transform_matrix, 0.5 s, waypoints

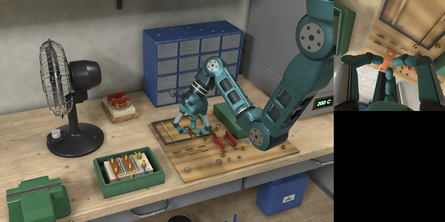R 442 -76 103, 0 0 -100, -56 -83 1, 22, tips 0 -24 137, 13 8 137, -16 9 136. Base. Camera -69 836 833, 48 -70 -53, -82 -57 2
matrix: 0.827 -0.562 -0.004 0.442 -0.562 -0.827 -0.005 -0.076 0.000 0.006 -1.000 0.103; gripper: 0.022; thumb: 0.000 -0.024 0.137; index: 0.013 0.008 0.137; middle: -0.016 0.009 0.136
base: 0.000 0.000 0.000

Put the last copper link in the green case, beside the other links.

matrix: 0.808 -0.589 0.000 0.510 -0.589 -0.808 0.000 0.072 0.000 0.000 -1.000 0.101; gripper: 0.007; thumb: 0.000 -0.019 0.135; index: 0.012 0.005 0.136; middle: -0.016 0.007 0.136
